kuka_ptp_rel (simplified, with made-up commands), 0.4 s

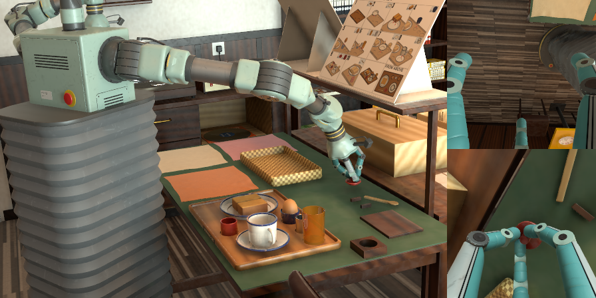R joints 71 70 -100 73 -120 47 32, 520 -609 49, 37 -19 -91, -80 42 -42, 10, tips 0 -11 144, 13 5 145, -13 5 145. L joints 113 65 -86 114 -123 139 -91, 392 343 389, 0 0 -100, 0 -100 0, 142, tips 0 82 147, 71 -41 147, -71 -41 147. Torso joints 410. Base. Camera -1070 -1406 702, 74 60 -30, 62 -78 -6

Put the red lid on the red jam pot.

R: PTP_REL {A1 0.27, A2 1.03, A3 0.01, A4 1.91, A5 -1.20, A6 0.60, A7 0.98}
R: GRIP(0.0)
